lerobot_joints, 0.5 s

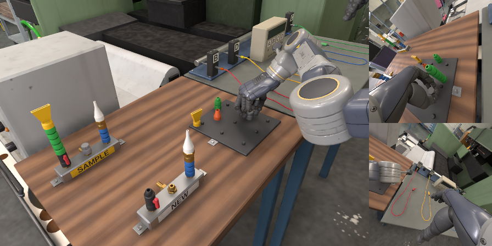R joints -55 81 52 106 -64 -101 -36, 493 -132 1160, 0 0 -100, 100 0 0, 96, tips 15 -12 123, 21 106 124, 4 106 125, -13 107 122, -28 104 102. L joints 7 68 -75 53 27 -95 101, 631 127 910, 0 0 -100, -54 -84 0, 18, tips 15 -28 125, 24 -59 126, 6 -62 126, -10 -40 66, -21 -39 60. Torso joints 620. Base. Camera 181 642 1369, 68 -42 -60, -56 -83 -5
{"right_j1.pos": -55.2, "right_j2.pos": 80.9, "right_j3.pos": 52.0, "right_j4.pos": 106.0, "right_j5.pos": -64.1, "right_j6.pos": -100.8, "right_j7.pos": -36.2, "right_grip.pos": 100, "right_thumb_x.pos": 15.0, "right_thumb_y.pos": -12.0, "right_thumb_z.pos": 123.1, "right_index_x.pos": 21.1, "right_index_y.pos": 105.7, "right_index_z.pos": 124.2, "right_middle_x.pos": 4.0, "right_middle_y.pos": 106.3, "right_middle_z.pos": 125.3, "right_ring_x.pos": -12.5, "right_ring_y.pos": 106.7, "right_ring_z.pos": 121.6, "right_little_x.pos": -28.1, "right_little_y.pos": 104.4, "right_little_z.pos": 102.2, "left_j1.pos": 6.8, "left_j2.pos": 67.6, "left_j3.pos": -75.2, "left_j4.pos": 53.3, "left_j5.pos": 27.3, "left_j6.pos": -94.9, "left_j7.pos": 100.6, "left_grip.pos": 19, "left_thumb_x.pos": 14.9, "left_thumb_y.pos": -27.5, "left_thumb_z.pos": 124.7, "left_index_x.pos": 24.4, "left_index_y.pos": -59.1, "left_index_z.pos": 126.3, "left_middle_x.pos": 6.4, "left_middle_y.pos": -62.5, "left_middle_z.pos": 125.9, "left_ring_x.pos": -9.7, "left_ring_y.pos": -40.3, "left_ring_z.pos": 66.0, "left_little_x.pos": -20.9, "left_little_y.pos": -38.8, "left_little_z.pos": 59.8, "t1.pos": 620.0, "forward.pos": 0.0, "left.pos": 0.0, "turn_left.pos": 0.0}

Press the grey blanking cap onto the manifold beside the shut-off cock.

{"right_j1.pos": -55.2, "right_j2.pos": 80.9, "right_j3.pos": 52.0, "right_j4.pos": 106.0, "right_j5.pos": -64.1, "right_j6.pos": -100.8, "right_j7.pos": -36.2, "right_grip.pos": 100, "right_thumb_x.pos": 14.9, "right_thumb_y.pos": -12.0, "right_thumb_z.pos": 123.1, "right_index_x.pos": 21.1, "right_index_y.pos": 105.6, "right_index_z.pos": 124.3, "right_middle_x.pos": 3.9, "right_middle_y.pos": 106.3, "right_middle_z.pos": 125.3, "right_ring_x.pos": -12.6, "right_ring_y.pos": 106.7, "right_ring_z.pos": 121.6, "right_little_x.pos": -28.2, "right_little_y.pos": 104.3, "right_little_z.pos": 102.2, "left_j1.pos": 7.8, "left_j2.pos": 68.4, "left_j3.pos": -74.8, "left_j4.pos": 55.5, "left_j5.pos": 27.3, "left_j6.pos": -96.5, "left_j7.pos": 100.0, "left_grip.pos": 0, "left_thumb_x.pos": 16.2, "left_thumb_y.pos": -46.7, "left_thumb_z.pos": 118.8, "left_index_x.pos": 22.1, "left_index_y.pos": -48.7, "left_index_z.pos": 122.5, "left_middle_x.pos": 5.5, "left_middle_y.pos": -52.8, "left_middle_z.pos": 122.2, "left_ring_x.pos": -9.7, "left_ring_y.pos": -40.3, "left_ring_z.pos": 63.0, "left_little_x.pos": -20.9, "left_little_y.pos": -38.8, "left_little_z.pos": 57.8, "t1.pos": 620.0, "forward.pos": 0.1, "left.pos": 0.0, "turn_left.pos": 0.0}
